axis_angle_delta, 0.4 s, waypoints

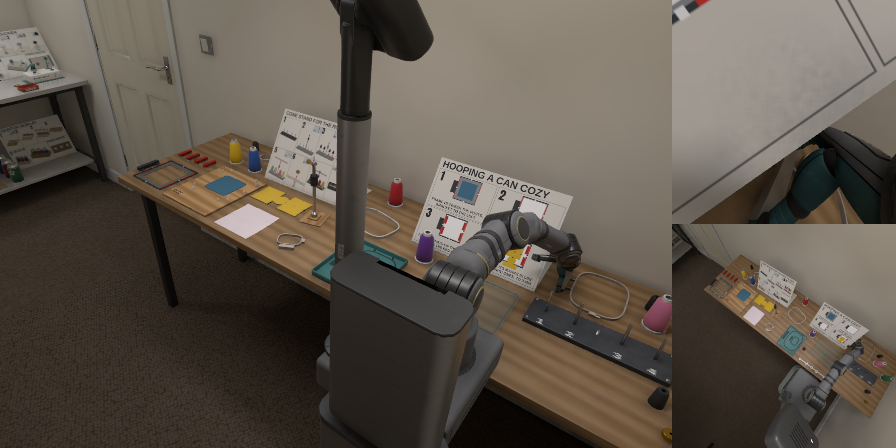R 691 -118 787, 3 -14 -99, 100 4 3, 81, tips 13 -16 99, 18 94 100, 3 94 103. Base. Camera -613 -234 1706, 66 51 -55, 62 -79 2

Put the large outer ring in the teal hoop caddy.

position: -0.2 0.0 -0.3; rotation: 0.12 0.99 -0.07 0.7; gripper: 8.0; thumb: 0.1 2.6 0.6; index: -0.1 -1.8 0.4; middle: 0.1 -1.6 0.2
